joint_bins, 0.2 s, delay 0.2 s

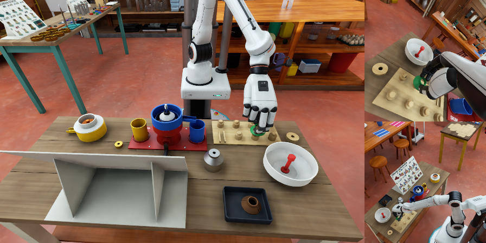R joints -27 6 116 -44 33 46, 590 220 821, 0 0 -100, 100 -2 0, 23, tips 21 44 176, 34 89 178, 8 88 177, -14 60 80, -31 59 73. Torso joints 330. Camera 1170 -40 1328, -76 -5 -65, -5 100 -2

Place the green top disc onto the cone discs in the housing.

142 116 131 146 130 97 16 128 128 128 128 128 128 128 128 128 128 128 128 128 128 128 128
